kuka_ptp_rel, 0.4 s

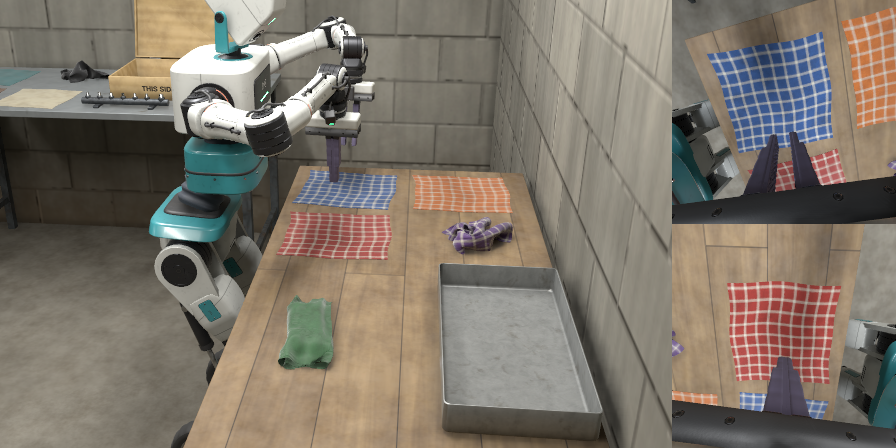R joints 100 52 -83 125 105 -93 -10, 355 -164 163, 1 11 -99, -100 9 0, 0. L joints 107 42 -91 120 108 -87 -17, 362 119 163, -1 -10 -99, 100 -9 0, 18. Torso joints 329. Base. Camera 582 -2033 876, -11 91 -41, 99 12 0

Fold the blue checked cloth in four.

R: PTP_REL {A1 -2.90, A2 5.86, A3 -1.36, A4 1.70, A5 -3.59, A6 -0.39, A7 -6.86}
R: GRIP(34.0)
L: PTP_REL {A1 -1.84, A2 -9.20, A3 -1.85, A4 -1.10, A5 -3.48, A6 2.22, A7 9.44}
L: GRIP(34.4)
